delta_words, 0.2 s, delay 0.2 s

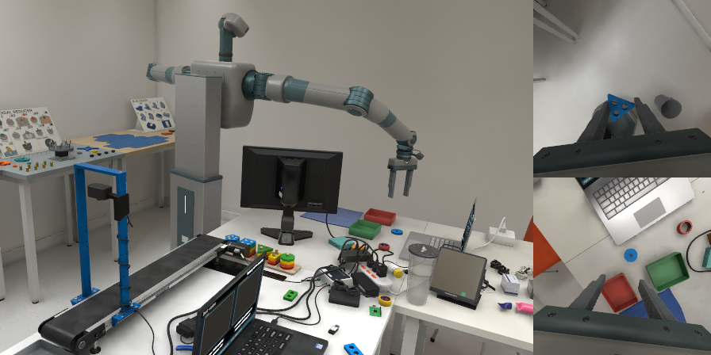R 630 567 1899, 0 100 0, -91 0 -41, 77. L -309 452 2677, 0 100 -1, 90 0 44, 57. Base. Camera 732, 1 26 96, 100 -5 0

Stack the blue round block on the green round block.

R left 1 down 79 near 56 ccw 1 L right 0 close 10 B500500500
